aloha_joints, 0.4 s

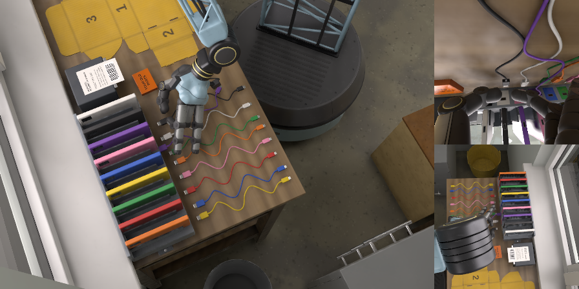R joints 43 62 26 130 23 -56 -106, 627 -226 769, 55 -36 -75, 66 74 13, 16, tips 0 -21 158, 30 125 157, 0 19 160, -30 123 158. Torso joints 563. Camera 1074 108 2052, -31 -13 -94, -38 92 0
[0.749, 1.087, 0.461, 2.262, 0.409, -0.976, -1.855, 0.11, 0.000, -0.021, 0.158, 0.030, 0.125, 0.157, 0.000, 0.019, 0.160, -0.030, 0.123, 0.158, 0.563]

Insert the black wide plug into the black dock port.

[0.734, 1.123, 0.469, 2.238, 0.458, -1.005, -1.857, 0.11, 0.000, -0.021, 0.158, 0.030, 0.125, 0.157, 0.000, 0.019, 0.160, -0.030, 0.125, 0.156, 0.564]
